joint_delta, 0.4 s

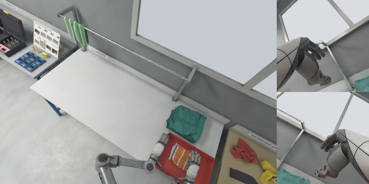R joints 43 26 -61 115 -45 -71 82, 637 19 311, 88 20 -44, 44 3 90, 61, tips 12 12 134, 25 89 135, 7 90 135, -12 90 131. L joints 31 61 -53 127 -43 -68 100, 634 239 311, 90 -1 -44, -44 -6 -90, 61, tips 12 -12 134, 25 -89 136, 6 -89 135, -12 -90 131. Torso joints 732. Base. Camera 200 362 1461, 50 20 -84, 52 -85 11

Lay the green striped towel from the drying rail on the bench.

R501499500499500500500500t499500500i500500500m500500500 L499501501499500502502501t500501500i500500500m500500500r500500500 B506540500
